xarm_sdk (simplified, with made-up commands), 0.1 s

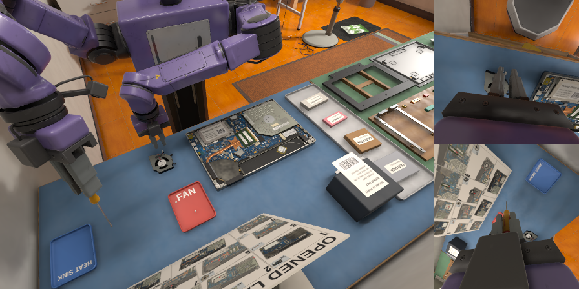R 605 -261 1068, 30 0 -95, -59 -78 -19, 16. L 349 -155 839, 0 0 -100, -16 99 0, 15. Base. Camera 846 -97 1390, -60 16 -78, 31 95 -4
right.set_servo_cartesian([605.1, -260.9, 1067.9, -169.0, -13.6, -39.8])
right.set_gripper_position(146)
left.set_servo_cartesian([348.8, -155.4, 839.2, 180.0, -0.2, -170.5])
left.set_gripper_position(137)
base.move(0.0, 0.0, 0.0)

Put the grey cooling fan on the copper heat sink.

right.set_servo_cartesian([605.0, -260.8, 1067.9, -169.0, -13.6, -39.8])
right.set_gripper_position(4)
left.set_servo_cartesian([349.1, -155.4, 835.1, 180.0, -0.1, -170.6])
